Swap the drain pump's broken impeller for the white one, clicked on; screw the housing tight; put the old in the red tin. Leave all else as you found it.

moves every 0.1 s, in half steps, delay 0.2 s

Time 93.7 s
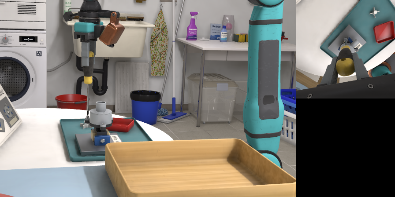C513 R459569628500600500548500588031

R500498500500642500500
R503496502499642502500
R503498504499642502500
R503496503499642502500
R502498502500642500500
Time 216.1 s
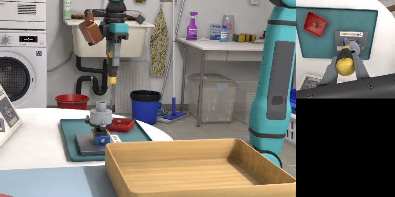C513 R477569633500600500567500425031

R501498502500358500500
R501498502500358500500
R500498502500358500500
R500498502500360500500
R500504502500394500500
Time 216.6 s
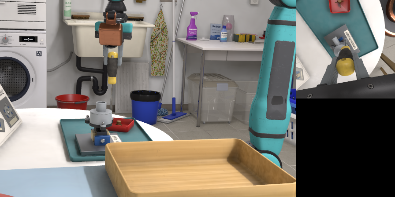C513 R477569633500600500600500507031

R502510501
R500512500501510498500
R504508501500572500500
R503506499501616498500
R503504499501636498500
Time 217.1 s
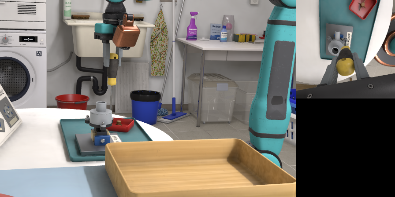C513 R477570633500600500588501547031

R503504499501644498500
R502504500500644498500
R504504500500646500500
R504504499500644500500
R504504500500646500500
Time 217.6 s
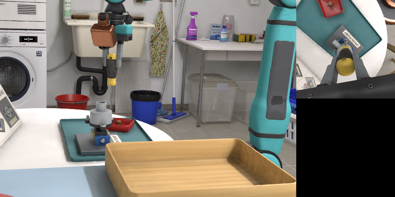C513 R477570633500600500593500462031

R504504499500644500500
R504504498500646500500
R504504497500646500500
R501504498501646498500
R500504498500644498500
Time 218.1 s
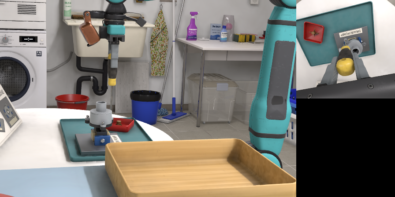C513 R477570633500600500517500401031

R500504498500644498500
R501504497500644500500
R502504499500646500500
R501504499500646500500
R501504498500646500500
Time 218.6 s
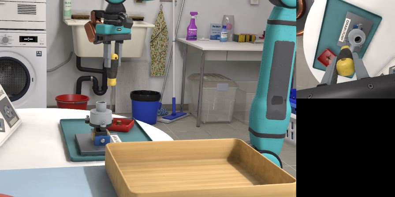C513 R477570633500600500419500441031

R501504498500644500500
R500504500500644500500
R498504504498644498500
R499504504498646498500
R499504503499646498500
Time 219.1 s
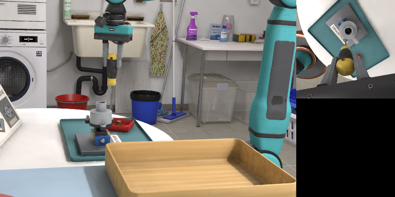C513 R477570633499600500404499528031

R503498501500618500500
R501490501500572500500
R502488501500504500500
R503488499500438500500
R503492499500392500500
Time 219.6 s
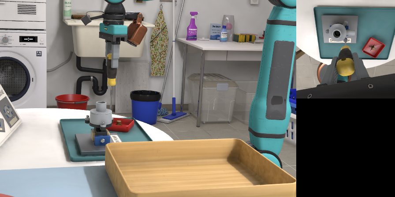C513 R477570633500600500453500588031

R505496496502368501500
R503496497501360501500
R503498498501358502500
R502496499500358500500
R502498500500358500500
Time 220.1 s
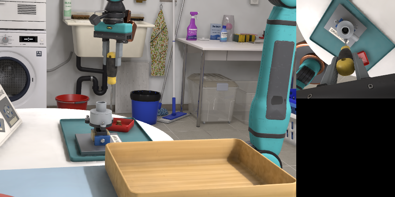C513 R477569633500600500402500521031

R502496500500358500500
R506498501500358502500
R506498502499356502500
R505498503499356502500
R501496501500356500500
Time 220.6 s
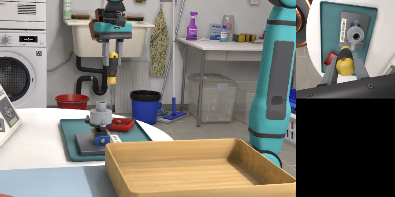C513 R477569633500600500423500436031

R503496501500358500500
R503496501500358500500
R504498501500358500500
R502498502500358500500
R502498500500356500500
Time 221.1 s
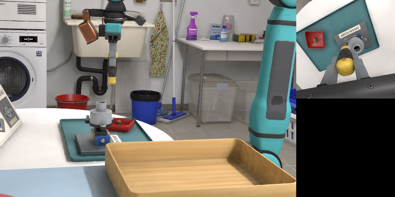C513 R477569633500600500524500403031

R502498501500356500500
R502498501500356500500
R501498502500358500500
R501496502500358500500
R501496502500358500500
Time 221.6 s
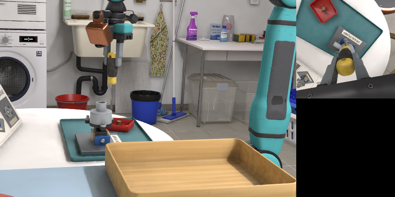C513 R477569633500600500592500460031

R500496502500358500500
R502498502500378500500
R502498501500420500500
R502498501
hold
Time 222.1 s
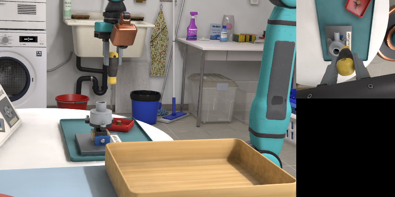C513 R477569633500600500583501556031

R502498501500496500500
hold
hold
R502506501
R500512500500506500500
R503512500500544500500
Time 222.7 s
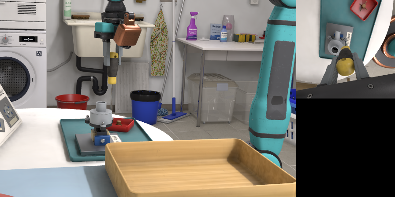C513 R477569633500600500580500561031

R503506500500588500500
R501504498501624498500
R501504498501638498500
R501504498501642498500
R504504500500644500500
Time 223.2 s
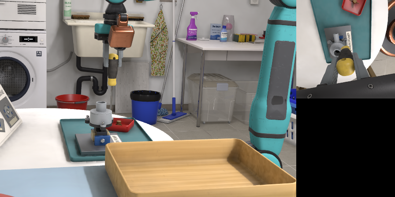C513 R477570633499600500596501527031

R506504499500644502500
R504504499500644500500
R503504498500644500500
R503504497500644500500
R504504498500644500500
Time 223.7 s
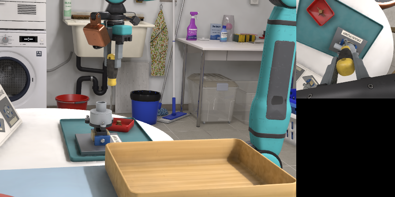C513 R477570633500600500567500426031

R503504499500644500500
R502504499500644500500
R502504498500644500500
R502504498500644500500
R498504501499644498500
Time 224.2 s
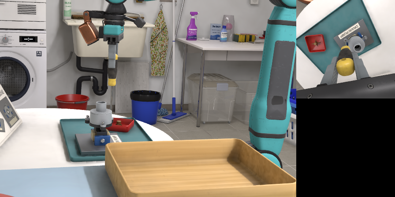C513 R477570633500600500473500404031

R498504501499644498500
R499504501499644499500
R501504498500644500500
R502504501500644500500
R502504500500644500500
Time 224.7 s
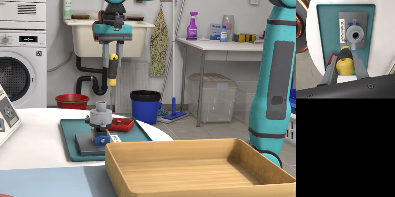C513 R477570633500600500407500463031

R498504500500644498500
R498504500500644498500
R499502503499642498500
R501496502500608500500
R503490500
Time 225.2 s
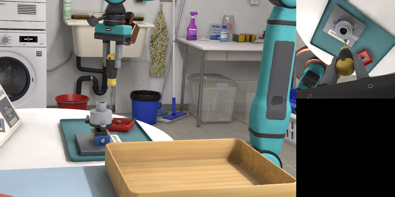C513 R477570633500600500419500559031

R502488501500490500500
R503488499500426500500
R503492499500384500500
R501496498500364500500
R504496496501360501500
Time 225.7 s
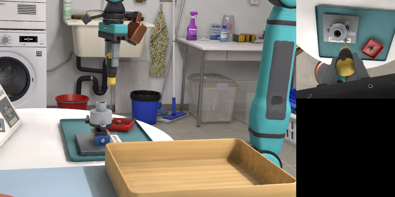C513 R477569633500600500435500576031

R505498497501358502500
R506498498501358502500
R504498501500358500500
R504498502500358500500
R504496501500358500500
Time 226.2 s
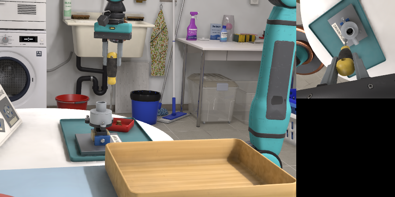C513 R477569632500600500401500487031

R505496503499358502500
R503496502499356502500
R503498500500356500500
R501498502500356500500
R503498501500358500500
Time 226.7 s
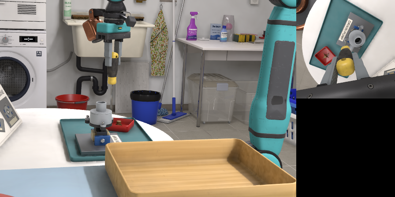C513 R477569633500600500450500414031

R502496502500358500500
R502496502500358500500
R501498502500358500500
R502498501500358500500
R502498501500356500500
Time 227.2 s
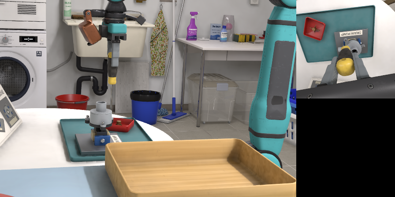C513 R477569633500600500547500412031

R501496502500356500500
R501498502500356500500
R501498502500358500500
R500498502500358500500
R502502502500386500500
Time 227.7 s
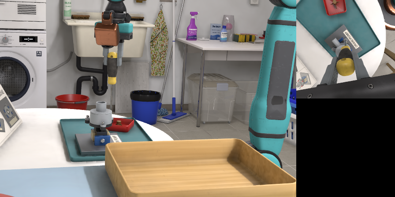C513 R477569633500600500600500493031

R502512501500430500500
R500514500501496498500
R498510499501560498500
R500506500501608498500
R503506502500632500500
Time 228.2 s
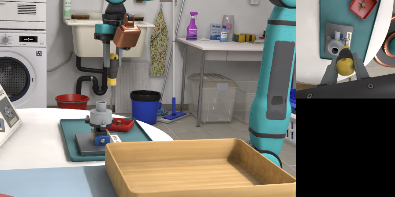C513 R477570633500600499582501557031

R504506501500640500500
R504506503500642500500
R504506498502642500500
R503506497502642500500
R504506498502642499500
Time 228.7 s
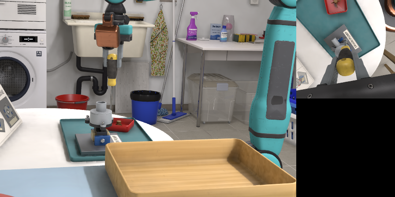C513 R477570633500600499595500467031

R504506499500642500500
R504506498500642500500
R501506498501642498500
R501506498501642498500
R500506498500642498500
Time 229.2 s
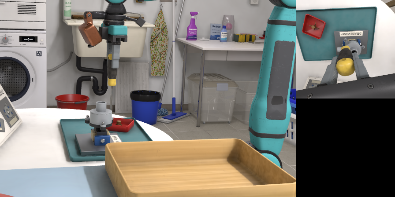C513 R477570633499600500534500406031

R504506498500642500500
R504506499500642500500
R500506500499644498500
R500506500499644498500
R499506499500616497500
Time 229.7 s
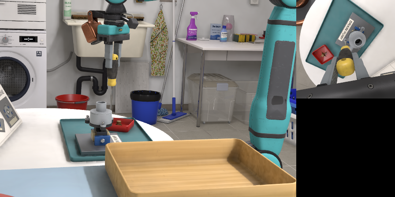C513 R477570633499600500440499420031

R503506499500574500500
hold
hold
hold
hold
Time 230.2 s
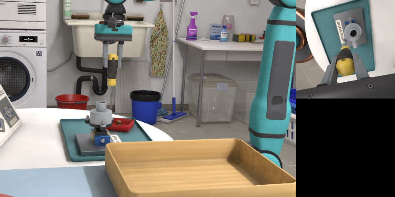C513 R477570633499600500403499476031

R500504502499502498500
R500502498500496498500
R500494498500490498500
R502482499500478500500
R500468500498454499500
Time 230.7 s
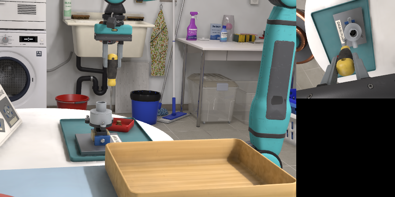C513 R477570633500600500403500475031

R498454499498426499500
R492454497500396500500
R489458499499376502500
R487468498499364502500
R484474498499358501500
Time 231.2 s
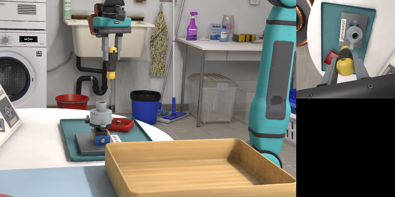C513 R476564632500600500423500436031

R481480493500356500500
R483484494501356502500
R483488495500354502500
R480490495500354500500
R479492495500354500500
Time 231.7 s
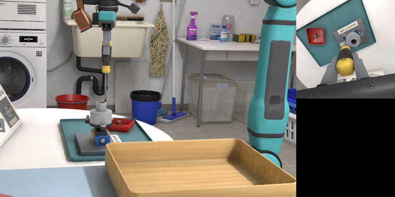C513 R472559631500600500523500403031

R476494495500356500500
R476498495500356500500
R476500494500356500500
R476502495500356500500
R477504495500354500500
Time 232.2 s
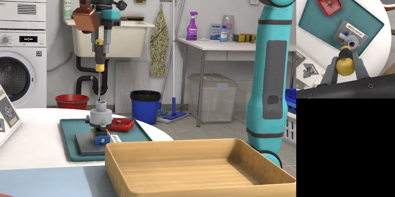C513 R467559631500600500592500460031

R477506494500352500500
R477510494500352500500
R478514495500354500500
R480518495500358500500
R484524497500376500500
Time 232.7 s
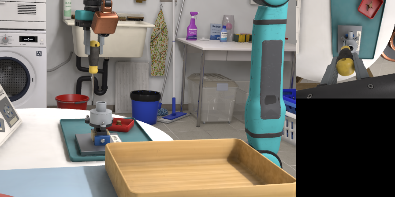C513 R462561629500600500581500559031

R488530497500398500500
R493526499500434500500
R497518499500464500500
R500508500
hold
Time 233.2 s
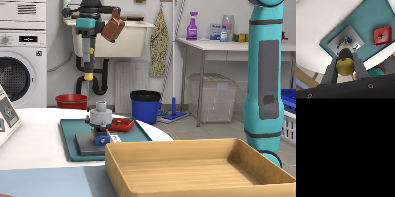C513 R459566629500600499519501598031

R504500499500498502500
hold
hold
hold
R502500500
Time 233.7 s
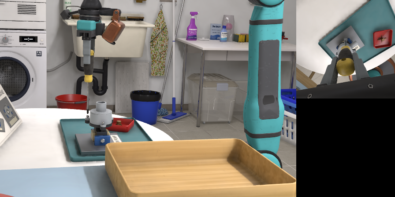C513 R459567629500600500515500599031

R500504498502500498500
R500508498
R500510498
R502510500
R502508500500508500500
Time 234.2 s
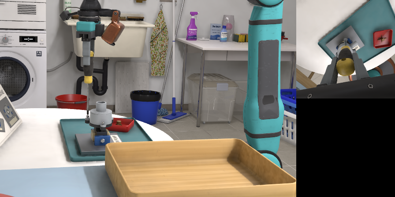C513 R459568628500600500515500599031

R504504499500546502500
R502502502500590500500
R502502502500626500500
R503502501500640500500
R503502501500646500500
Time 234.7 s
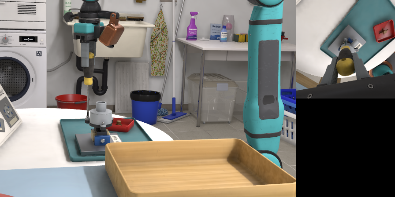C513 R459569628500600500543500590031

R504502499501646501500
R503502502500648500500
R504502502500648500500
R506502501500648502500
R506502496502648502500
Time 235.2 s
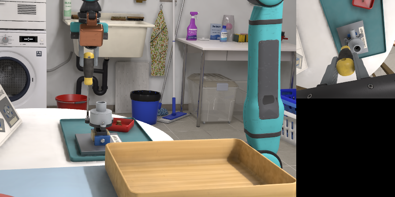C513 R459569628500600500599500511031

R504502497502646500500
R504502498500646500500
R502502499500646500500
R503502500500648500500
R503502499500648500500
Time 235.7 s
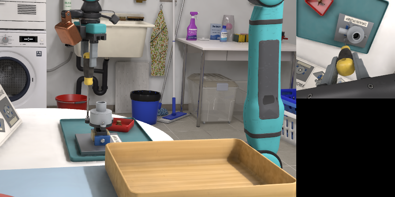C513 R459569628500600500560500420031

R503502499500648500500
R502502498500648500500
R502502498500648500500
R502502499500648500500
R502502499500648500500
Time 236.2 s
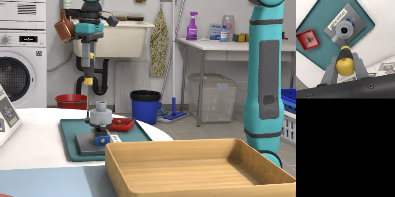C513 R459569628500600500452500412031

R502502499500648500500
R500502500498646499500
R499502502498646499500
R500502502498648500500
R500502498500648500500
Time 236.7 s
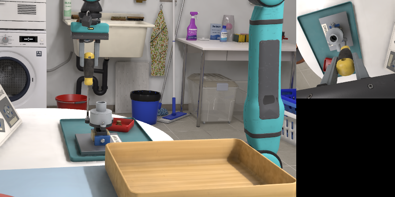C513 R459569628499600501401500486031

R502502500500648500500
R502502499500646500500
R501502504497614499500
R499502501499570499500
hold
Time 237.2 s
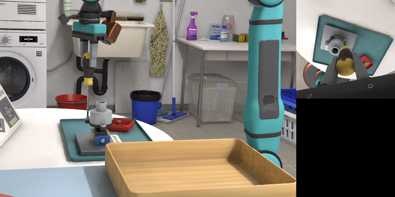C513 R459569628500600501437499578031

hold
hold
hold
R503494499
R504488500499492502500
R504488500499456502500
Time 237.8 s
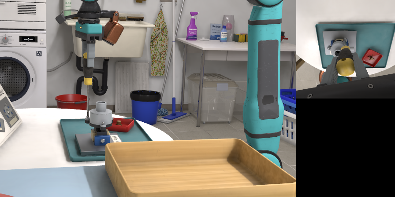C513 R459569628501600501454500589031

R504488502497412501500
R504494498500378500500
R503496500500362500500
R502498499500358500500
R503496501500358500500
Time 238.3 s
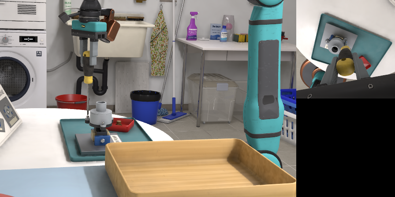C513 R459568628500600500418500558031

R502498499500358500500
R506496499500358502500
R506496501500358502500
R504496499500358500500
R504498502500358500500
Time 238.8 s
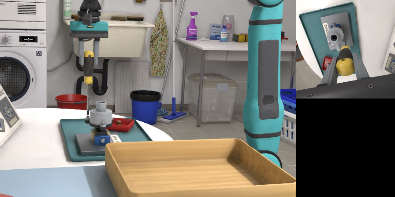C513 R459568628500600500412500453031

R503498500500358500500
R503498500500358500500
R504496500500358500500
R502498501500356500500
R502498504498356500500
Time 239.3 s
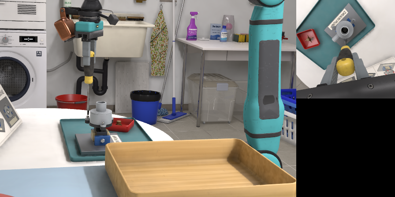C513 R460568628500600501493501400031

R501498504498356500500
R501496504498358499500
R502496501500358500500
R501496501500358500500
R501498502500356500500
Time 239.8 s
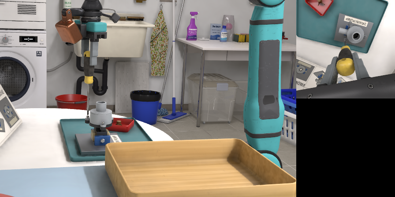C513 R460568628500600500575500434031

R503498501500356500500
R498498500500358498500
R498498500500360498500
R498504500500394498500
R502512501500440500500
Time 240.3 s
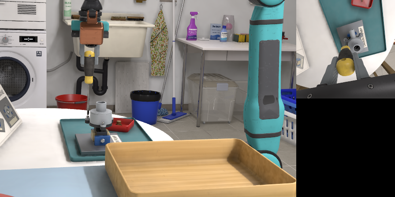C513 R459568629500600500593500538031

R504512498502512501500
R504508498502572501500
R504504501500616500500
R504504500500636500500
R504504499500644500500
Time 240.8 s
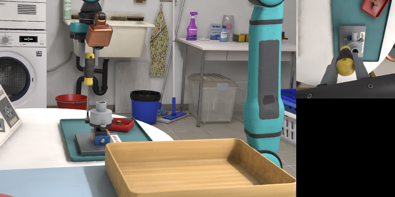C513 R459569628500600500591500541031

R504504501500644500500
R504504500500644500500
R504504499500644500500
R503504496502646499500
R502504496502646499500
